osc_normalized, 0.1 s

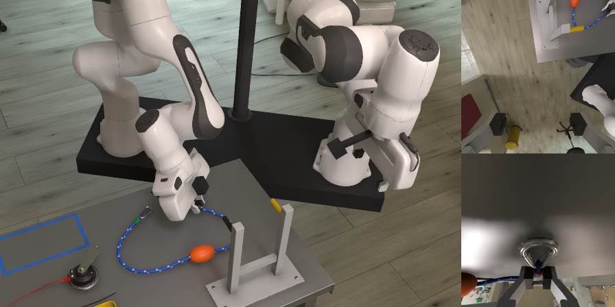R 451 -51 16, 9 47 -88, -98 20 1, 11. L 628 311 384, 2 -7 -100, -89 -45 2, 80. Camera 1497 106 1170, -74 -6 -67, -13 99 6

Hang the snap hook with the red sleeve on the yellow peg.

[0.002, 0.013, 0.074, -0.013, -0.057, 0.087, 1.00, 0.000, 0.001, 0.000, 0.000, 0.000, 0.000, -1.00]
